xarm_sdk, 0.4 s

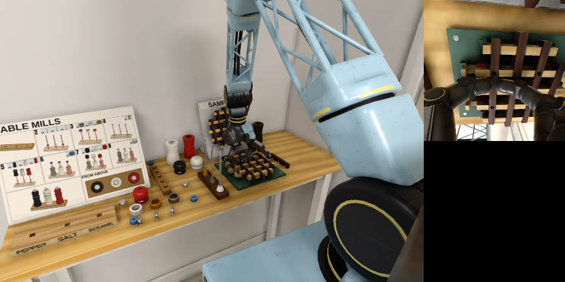R 662 -100 34, 0 -8 -100, 7 -99 8, 4, tips 0 -15 158, 30 121 160, 0 12 161, -30 119 162. Base. Camera -73 313 547, 83 -34 -44, -38 -93 -1
arm.set_servo_cartesian([662.4, -99.5, 34.3, 175.4, 0.1, 3.8])
arm.set_gripper_position(24)
arm.move_thumb(0.0, -15.5, 158.3)
arm.move_index(30.3, 120.6, 160.0)
arm.move_middle(0.0, 12.2, 160.7)
arm.move_ring(-30.3, 118.5, 161.5)
base.move(0.0, 0.0, 0.0)

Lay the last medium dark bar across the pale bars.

arm.set_servo_cartesian([663.0, -99.4, 34.2, 175.4, 0.2, 3.8])
arm.set_gripper_position(30)
arm.move_thumb(0.0, -16.5, 158.3)
arm.move_index(30.3, 121.2, 160.4)
arm.move_middle(0.0, 13.1, 160.7)
arm.move_ring(-30.3, 118.9, 161.3)
